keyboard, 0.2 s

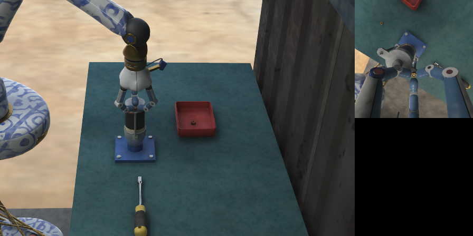R -77 931 1387, 0 100 10, 14 10 -99, 13, tips 0 -14 132, 12 7 132, -13 7 132. Base. Camera 1113, 3 57 82, 100 -4 0

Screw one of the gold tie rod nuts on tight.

> q25 l2
